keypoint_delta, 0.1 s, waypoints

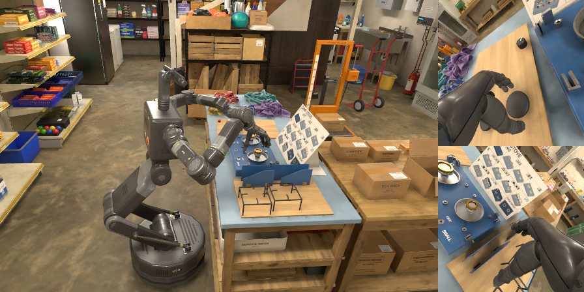R 199 720 1288, 0 100 0, 87 0 49, 96, tips 15 -12 123, 21 106 124, 4 106 125, -13 107 122, -28 104 102. L 143 925 1886, 0 100 0, -93 0 -36, 72, tips 15 -3 124, 24 -91 126, 6 -90 125, -10 -40 66, -22 -39 60. Base. Camera 962, 2 49 87, 100 -3 0

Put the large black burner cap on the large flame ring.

R500499500500501501500501501 L500512499517501507483500495t500494500i500512500m500508501r500500500l500500500
